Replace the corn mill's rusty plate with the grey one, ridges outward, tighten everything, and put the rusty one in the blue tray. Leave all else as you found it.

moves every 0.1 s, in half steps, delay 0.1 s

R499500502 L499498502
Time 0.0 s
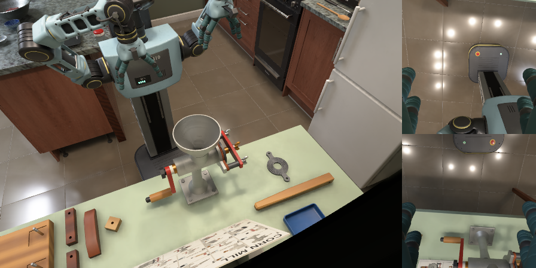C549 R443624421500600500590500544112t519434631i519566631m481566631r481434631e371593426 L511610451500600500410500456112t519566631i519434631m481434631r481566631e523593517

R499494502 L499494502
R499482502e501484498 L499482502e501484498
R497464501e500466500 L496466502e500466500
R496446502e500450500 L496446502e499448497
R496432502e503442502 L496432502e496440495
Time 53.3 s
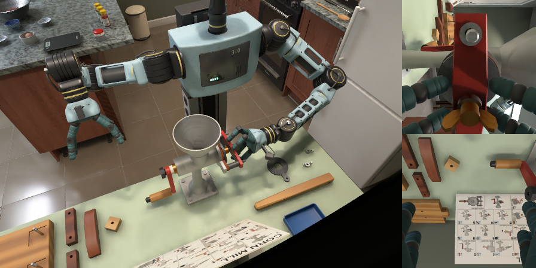C549 R420636359519587454593500538112t519434631i519566631m481566631r481434631e390638439 L514667374407500464500400500035t519526610i519474611m481474611r481526611e618659449

Lt500495499i500503499m500504499r500496499
Lt500500499i500505499m500505500r500495500
Lt500501500i500506500m500505500r500499500
Lt500497499i500503498m500503498r500497498
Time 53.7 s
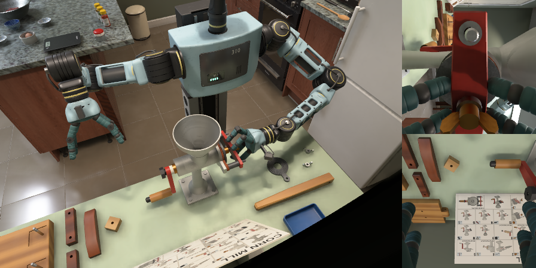C549 R421636359519587454593500538112t519434631i519566631m481566631r481434631e390638439 L513667374407500463500400500029t519522609i519477610m481478609r481523609e618659449

Lt500493497i500507495m500507495r500492495
Lt500490494i500511492m500511492r500486491
Lt500490494i500512492m500512492r500486491
Lr500487492
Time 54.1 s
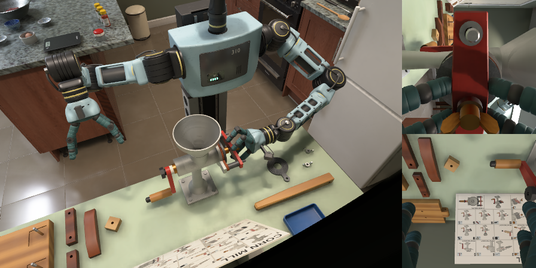C549 R420636359519587454593500538112t519434631i519566631m481566631r481434631e390638439 L513667374407500463500400500026t519522609i519479609m481479609r481522609e618659448

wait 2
L507500504
L513500505
L516500508
L518500509
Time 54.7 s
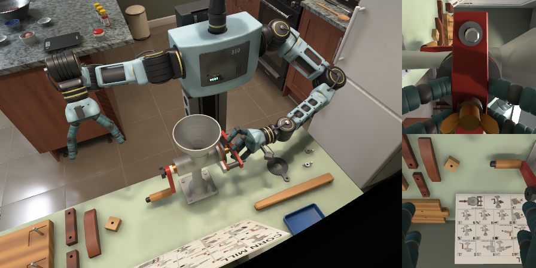C549 R420636359519587454593500538112t519434631i519566631m481566631r481434631e390638439 L514667374407500463500400500026t519521608i519480609m481480608r481521608e618659449

hold
hold
L500500502
L492500500
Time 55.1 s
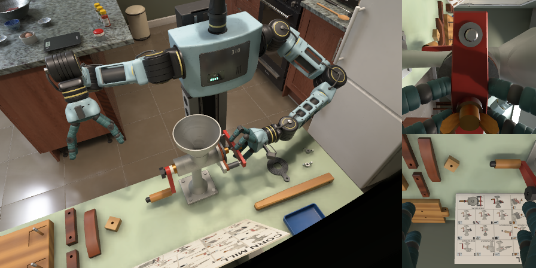C549 R421636359519587454593500538112t519434631i519566631m481566631r481434631e390638439 L516667375407500463500400500026t519521608i519480609m481480608r481521608e619659450

L488500499
L484500496
L486500497
Lt500494497i500509495m500509495r500490495
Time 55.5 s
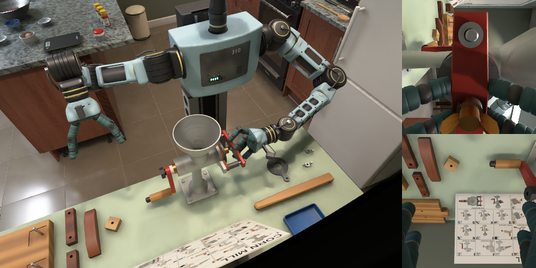C549 R421636359519587454593500538112t519434631i519566631m481566631r481434631e390638438 L514667374407500463500400500025t519521608i519480608m481480608r481521608e618659449

Lt500498499i500503498m500503498r500497498
Lt500501500i500499500m500499500r500501500
Lt500502500i500497500m500497500r500503500
Lt500503501i500496501m500496501r500503501
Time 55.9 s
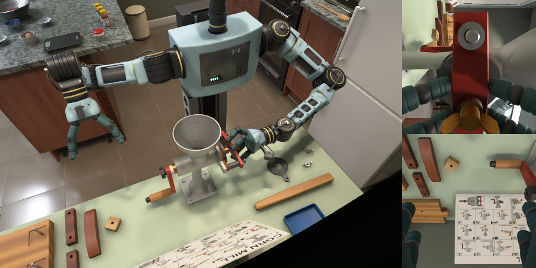C549 R421636359519587454593500538112t519434631i519566631m481566631r481434631e390638439 L513667374407500463500400500028t519523608i519478609m481478608r481523609e618659448

Lt500504503i500494503m500494503r500504503
Lt500505504i500496503m500496503r500504503
Lt500502502r500502502
hold
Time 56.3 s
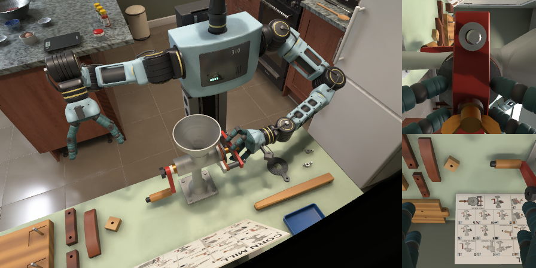C549 R420636359519587454593500538112t519434631i519566631m481566631r481434631e390638439 L513667374407500463500400500038t519528612i519473611m481473611r481527611e618660448

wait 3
L515500508
L530498514
L554498524e529484538
L569498530504502501500
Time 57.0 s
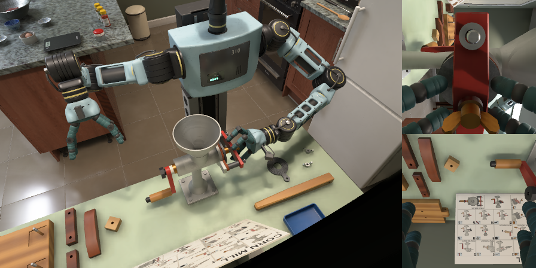C549 R420636359519587454593500538112t519434631i519566631m481566631r481434631e390638439 L515667374407500463500400500038t519527612i519473612m481473612r481527611e619659450

L574498525517500506500
L566496517533502515500t500496498i500503498m500504498r500496498
L551494501560500525500t500499500i500501500m500501500r500499500
L536492487580500533500t500498499i500504498m500504498r500496498
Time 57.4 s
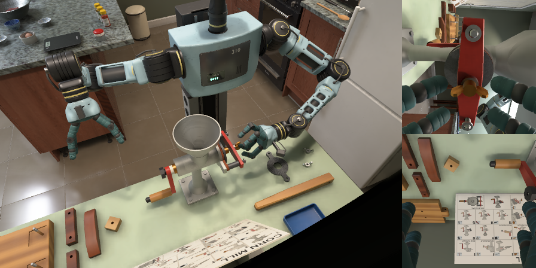C549 R421636359519587454593500538112t519434631i519566631m481566631r481434631e390637439 L525667378407500463502400493037t519526611i519473611m481474611r481527611e624656457

L525490475597500539500t500498498i500508498m500507498
L520488472605500541500t500500499i500500499m500499500r500501500
L516488469607500542500t500497498i500502498m500502498r500497498
L516488469607500542500t500495499i500504499m500504499r500494499e502456468
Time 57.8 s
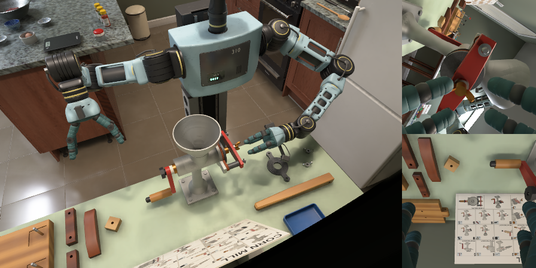C549 R421636359519587454593500538112t519434631i519566631m481566631r481434631e390637439 L530666375407500463520416449030t519524609i519478610m481478610r481524610e626651456

L516490469608500544500t500495500e500456467
L518490470609500542500t500500501i500501500m500501500r500499500
L516490469607500542500t500498500i500503499m500503499r500497499
L514488470603500541500t500499500i500500501m500500501r500500501
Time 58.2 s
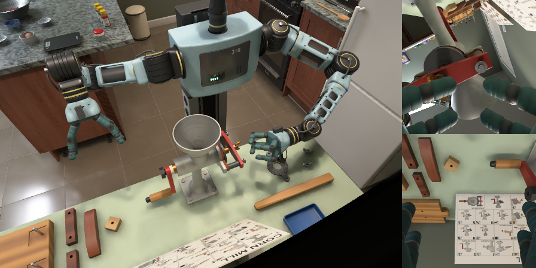C549 R421636359519587454593500538112t519434631i519566631m481566631r481434631e390638439 L532664370407500463533458416022t519520609i519481609m481481609r481519609e626645451

L502490469590500535500t500498499i500503499m500503499r500497499
L485492471571500528500t500497498i500504498m500504498r500496498
L466494473547500518500t500499500i500500501m500500501r500500501
L455496476i500499501m500499501r500501501
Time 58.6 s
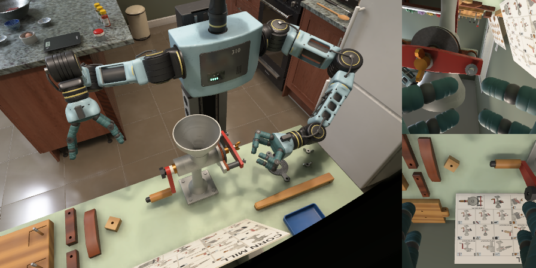C549 R421636359519587454593500538112t519434631i519566631m481566631r481434631e390638439 L533663365407500464536514408020t519519609i519483608m481483608r481518609e624640446

L457498483
L468498488504498501500t500496500i500505500m500505500r500495500
L481498495t500495500i500505500m500505500r500495500
Lt500495500i500505500m500505500r500495500
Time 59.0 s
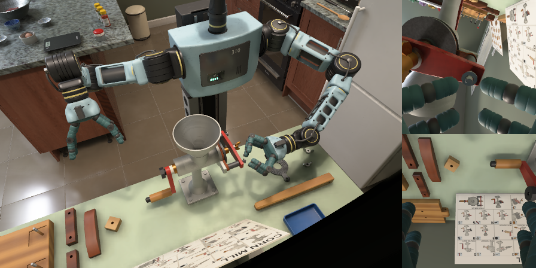C549 R420636359519587454593500538112t519434631i519566631m481566631r481434631e390638439 L526662361407500464535531411017t519517609i519484609m481484609r481517609e621640440

Lt500495500i500505500m500505500r500495500
Lt500495500i500505500m500505500r500495500
L501500502t500495500i500505500m500505500r500495500
Lt500501500i500501500m500505500r500495500
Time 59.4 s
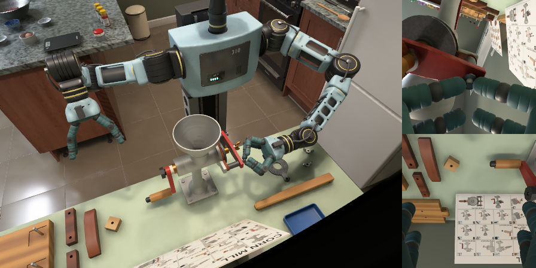C549 R421636359519587454593500538112t519434631i519566631m481566631r481434631e390638439 L525662360407500463535531412005t519511609i519490609m481490609r481510609e620640440

Lt500499499m500501500r500499500
Lt500498498i500504497m500501498r500499498
Lt500496498i500505496m500502497r500498497
hold
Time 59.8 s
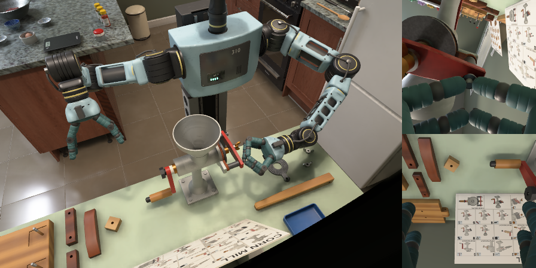C549 R421636359519587454593500538112t519434631i519566631m481566631r481434631e390638439 L525662360407500463535531412005t519511609i519490610m481493609r481507609e620640440

hold
L509498506494500499500r500498499
L518498511489500495500
L538500520473502485500
L556504531461502474500
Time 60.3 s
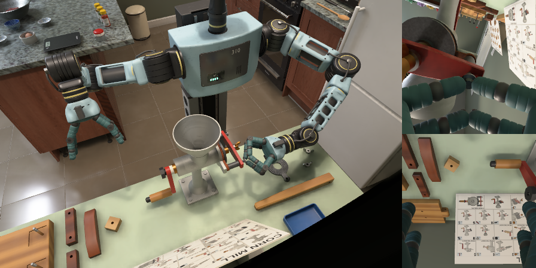C549 R420636359519587454593500538112t519434631i519566631m481566631r481434631e390638439 L526662361407500463536529411005t519510609i519489610m481493607r481507608e621640440

L580512549463504460500e544446555
L598520568476506447500e552418573
Re500496500 L613528584496506435500e549380583
L622536597514504427500
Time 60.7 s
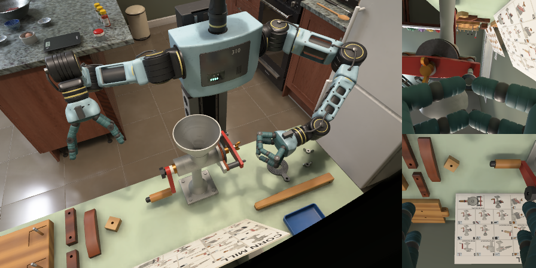C549 R421636359519587454592500538112t519434631i519566631m481566631r481434631e390638439 L536664367408510463537506407005t519510609i519489610m481493607r481507608e627634448

L624544606527502420500e522360590
L620550611534502414500e509374587
L615556614538502408500e499398576
L611564615539502405500e493422560
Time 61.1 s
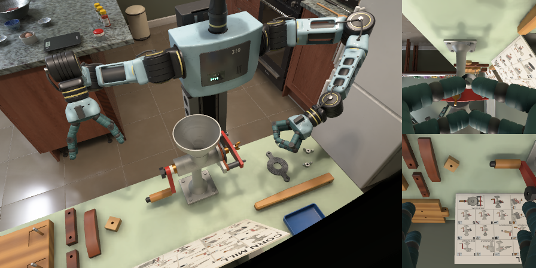C549 R421636359519587454593500538112t519434631i519566631m481566631r481434631e390637439 L555672382419548468537500407004t519510609i519489610m481493607r481507608e632615463

L611568615540500401500e492444548
L610570613540500399500e495470528
L607572608538498400500e498490510
L599576599534498406500e502514490
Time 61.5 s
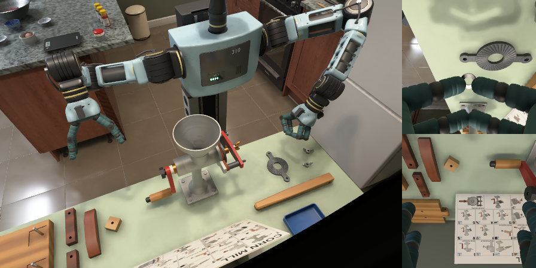C549 R421636359519587454593500538112t519434631i519566631m481566631r481434631e390637439 L574684403458589485536501407004t519510609i519489610m481493607r481507608e632606472

L579588578528498424500e508538475
L558600556520500445500e509556463
L535604534513500466500e508566461
L518600519e506568467
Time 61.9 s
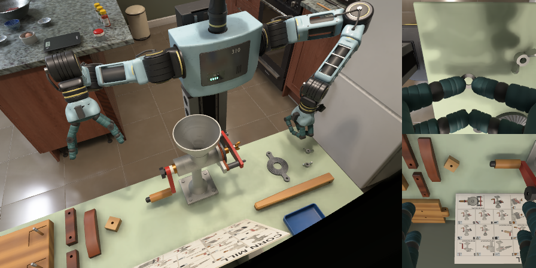C549 R421636359519587454593500538112t519434631i519566631m481566631r481434631e390637439 L587698415494600498537501407004t519510609i519489610m481493607r481507608e633610471

L506578510e504558476
L501552504t500498499i500505497e503544488
L499528504t500499500i500502499m500501500r500499500e501524494
L501512502498500500500t500501500i500499500m500499500r500501500
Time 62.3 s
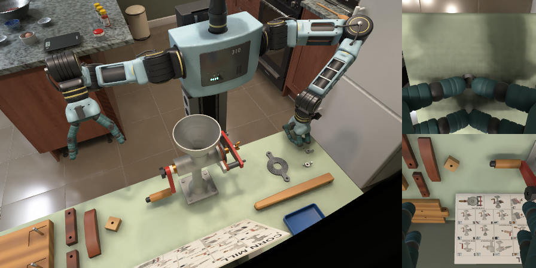C549 R421636359519587454593500538112t519434631i519566631m481566631r481434631e390637439 L588710416500600501537501407004t519510609i519489610m481493607r481507608e634619466

Lt500503500i500496500m500497500r500503500
Lt500506500i500494501m500495500r500505500
Lt500507500i500492500m500493500r500507500
Lt500507501i500493501m500494501r500506501
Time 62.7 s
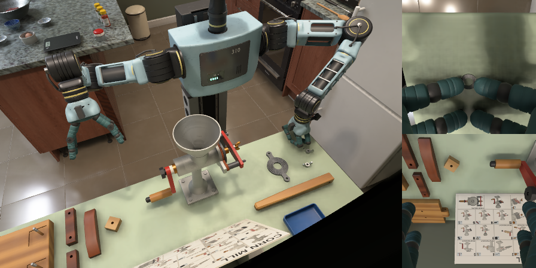C549 R420636359519587454593500538112t519434631i519566631m481566631r481434631e390637439 L588711416500600500536500407010t519513608i519487608m481490608r481510608e634621466

Lt500505501i500494501m500495501r500505501
Lt500504501
Lt500503501i500497501
Lt500501500i500500501m500501500r500499500
Lt500497499i500504498m500504498r500497498
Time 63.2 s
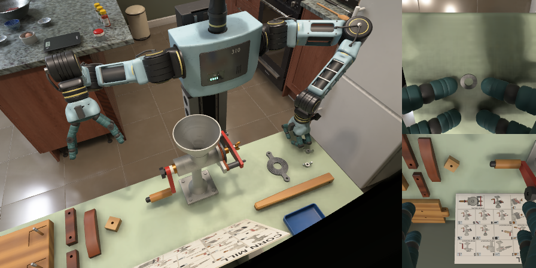C549 R420636359519587454593500538112t519434631i519566631m481566631r481434631e390637439 L588711416500600500536500407021t519519608i519482608m481484608r481515608e634621467

hold
L500502502
Lt500500502i500500502m500497502r500503502
L499498504
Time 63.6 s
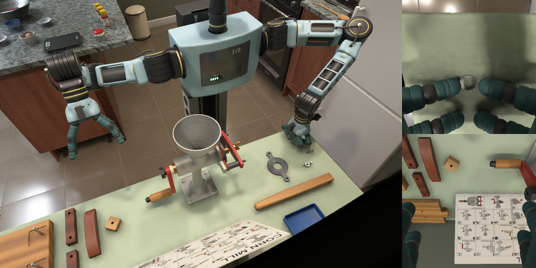C549 R421636359519587454593500538112t519434631i519566631m481566631r481434631e390637439 L588711416500600500537500407014t519516607i519485607m481488607r481513607e634621467

L499484504e501506511
L500466502t500501502i500499501e505508522
L496438501499498504500t500500501e507510537
L490416498496498507500e508500543
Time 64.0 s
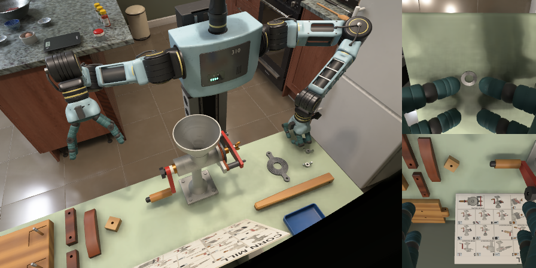C549 R421636359519587454593500538112t519434631i519566631m481566631r481434631e390637439 L588708416500600500537500407016t519517610i519484609m481484609r481516609e634621468

L471404493492494523500t500500499e506496549
L449402483485488542500t500502499i500498500m500498500r500502500
L420408473479482565500
L399412466477476583500m500498500
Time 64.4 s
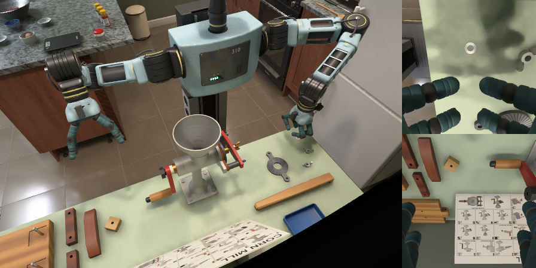C549 R421636359519587454593500538112t519434631i519566631m481566631r481434631e390637439 L583694415487599495540501408018t519517609i519483609m481483609r481517609e635621475

L386416463476474595500
L380418459476474601500
L377418456478476604500
L376420454478480604500
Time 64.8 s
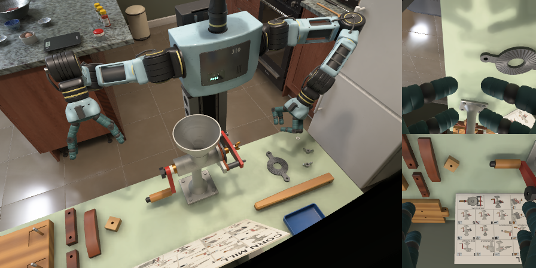C549 R421636359519587454593500538112t519434631i519566631m481566631r481434631e390637439 L567683409450585482548510413020t519518609i519482609m481482609r481518609e635624482

L374426451479484600500
L372436451476488595500
L368448450476492587500
L369456448473494580500
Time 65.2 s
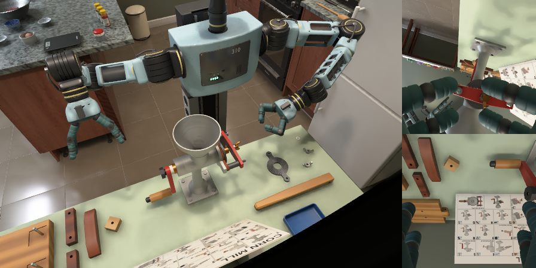C549 R421636359519587454593500538112t519434631i519566631m481566631r481434631e390637439 L546671402417546470545526415020t519518609i519482609m481482609r481518609e635629479

L374464451477494566500
L384472454480494553500
L402482463487494534500
L421488472
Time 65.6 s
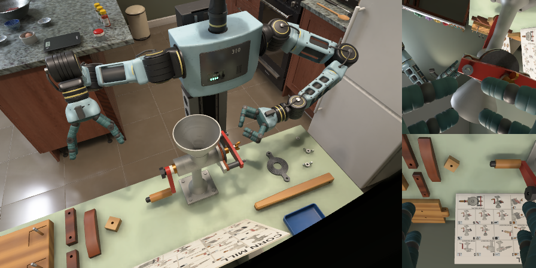C549 R421636359519587454593500538112t519434631i519566631m481566631r481434631e390637439 L524663393407506465535531412020t519518609i519482609m481482609r481518609e631646466

L443494481
L462498488499498504500t500495500i500505500m500505500r500495500
L479500495
Lt500495500i500505500m500505500r500495500
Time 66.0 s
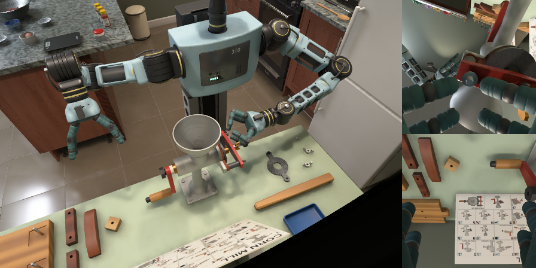C549 R420636359519587454593500538112t519434631i519566631m481566631r481434631e390637439 L514662389407500464535531411015t519516609i519484609m481484609r481516609e625654458

Lt500495500i500505500m500505500r500495500
Lt500495500i500505500m500505500r500495500
Lt500495500i500505500m500505500r500495500
Lt500500499i500501500m500505500r500495500
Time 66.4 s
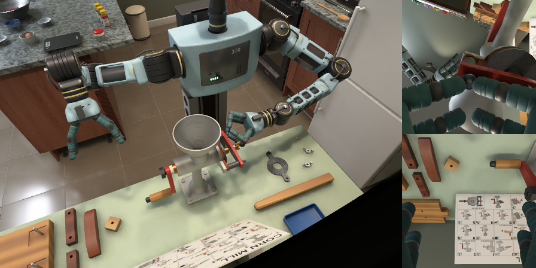C549 R421636359519587454593500538112t519434631i519566631m481566631r481434631e390637439 L514662389407500463535531412005t519510609i519489610m481490609r481510609e624655457

Lt500500499i500500499m500505500r500495500
Lt500498499i500504497m500501499r500499499
Lt500496498i500506496m500502497r500498497
hold
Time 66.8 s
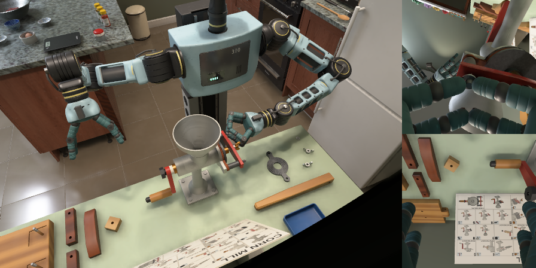C549 R420636359519587454593500538112t519434631i519566631m481566631r481434631e390637439 L514662389407500463535531412005t519510609i519489610m481493610r481507610e624655457

hold
L509498506494500499500m500502498
L518498511489500495500
L539502518475500485500
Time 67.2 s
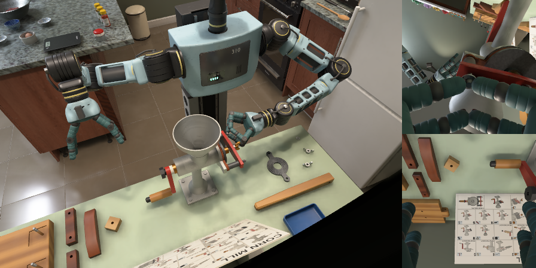C549 R420636359519587454593500538112t519434631i519566631m481566631r481434631e390637439 L514662389407500463535531411005t519510609i519489610m481493608r481506608e625655457

L556506524464502470500
L580518535468506448500
L594528545482508432500
L603540549508506420500e544318536
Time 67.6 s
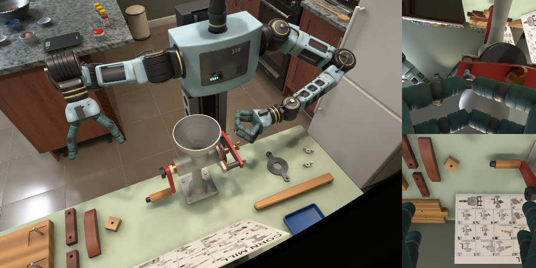C549 R421636359519587454593500538112t519434631i519566631m481566631r481434631e390637439 L523664393407511464537509408005t519510609i519489610m481493608r481506608e629650463

L606546548529500417500e525324533
L602554545549490413500e502336515
L601562542564478409500e492368498
L597570539572466405500e478392465
